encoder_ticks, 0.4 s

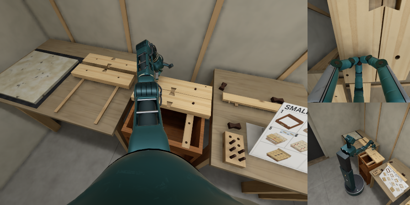R joints -1 64 38 -32 -78 -127, 703 -46 113, -2 0 -100, -61 79 1, 5, tips 0 -9 151, 10 6 152, -10 6 151. Torso joints 633. Base. Camera 102 -4 698, 58 -3 -82, -6 -100 0
2037,2772,2476,1687,1161,604,5,0,-9,151,10,6,152,-10,6,151,633,0,0,2048

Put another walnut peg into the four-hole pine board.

2037,2772,2477,1687,1161,604,0,0,-7,150,6,4,150,-6,4,149,633,0,0,2048
